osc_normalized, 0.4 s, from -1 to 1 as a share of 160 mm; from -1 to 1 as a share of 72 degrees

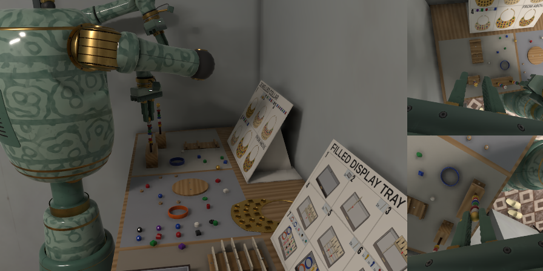R 349 2 186, 0 1 -100, -100 -1 0, 15. L 557 124 408, 19 -34 -92, -86 -50 0, 26. Base. Camera -505 -1140 591, 67 67 -32, 70 -71 -4

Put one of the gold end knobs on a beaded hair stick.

[-0.003, 0.000, -0.001, 0.000, 0.002, -0.006, 0.53, 0.000, 0.000, 0.000, 0.000, 0.000, 0.000, 0.52, 0.000, 0.000, 0.000]
